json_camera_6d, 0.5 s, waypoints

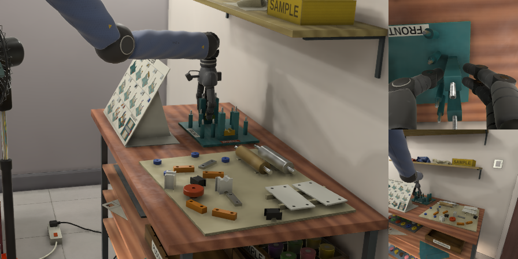R 48 -63 2354, -2 95 31, -23 -31 92, 37, tips 0 -30 176, 15 28 178, -15 30 178. Base. Camera 1464, 4 -95 -30
{"arm": {"position": [0.048, -0.063, 2.354], "rotation": [-0.973, 0.058, -0.223, -0.230, -0.309, 0.923], "gripper": 0.037, "thumb": [0.000, -0.030, 0.176], "index": [0.015, 0.028, 0.178], "middle": [-0.015, 0.030, 0.178]}, "base": [0.000, 0.000, 0.000]}

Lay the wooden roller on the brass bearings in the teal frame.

{"arm": {"position": [0.048, -0.083, 2.347], "rotation": [-0.973, 0.057, -0.224, -0.230, -0.309, 0.923], "gripper": 0.037, "thumb": [0.000, -0.030, 0.177], "index": [0.015, 0.029, 0.178], "middle": [-0.015, 0.029, 0.178]}, "base": [0.000, 0.000, 0.000]}
